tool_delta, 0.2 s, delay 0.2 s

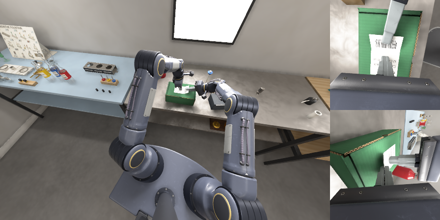R 178 628 589, -77 51 37, -52 -85 10, 0. L 121 633 601, 22 97 6, -20 10 -97, 0. Base. Head 25 57. Camera 733, 0 84 54, 100 0 0

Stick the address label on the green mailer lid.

R501500500500501500499 L499500504 B500500500
